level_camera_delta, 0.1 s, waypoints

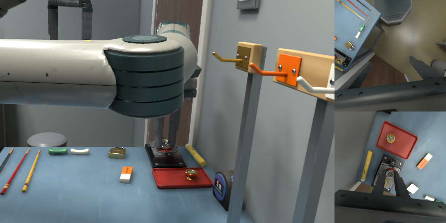R 17 287 770, 0 100 0, -90 0 -45, 26. L -288 92 992, 0 100 0, -84 0 55, 128. Camera 340, 2 26 97, 100 -8 0

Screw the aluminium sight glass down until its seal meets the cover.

R499499500500508500474 L500500500500500500500
